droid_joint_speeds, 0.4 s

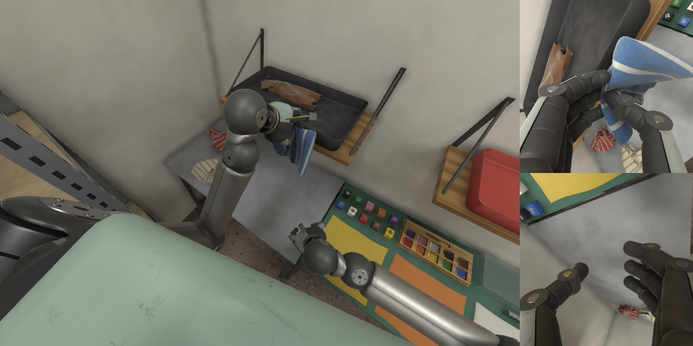R joints 26 37 -78 127 -11 -83 -54, 388 -41 161, 53 10 -84, -72 57 -39, 40, tips 0 -30 145, 23 27 147, 0 28 146, -23 28 147. L joints 18 0 -19 139 13 -107 18, 536 102 469, 72 -24 -65, -69 -24 -68, 0, tips 0 6 143, 23 -5 145, 0 -12 147, -23 -5 145. Torso joints 852. Base. Head 23 54. Camera 121 27 829, 53 23 -81, 39 -92 0

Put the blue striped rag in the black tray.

[0.00, 0.00, 0.00, 0.00, 0.00, 0.00, 0.00, 0.68, 0.000, 0.000, 0.000, 0.000, 0.000, 0.000, 0.000, 0.000, 0.000, 0.000, 0.000, 0.000, 0.38, -0.06, -0.07, 0.06, -0.11, 0.01, -0.14, 1.00, 0.000, 0.000, 0.000, 0.000, 0.000, 0.000, 0.000, 0.000, 0.000, 0.000, 0.000, 0.000, 0.000, 0.000, 0.000, 0.000, 0.00, 0.00]
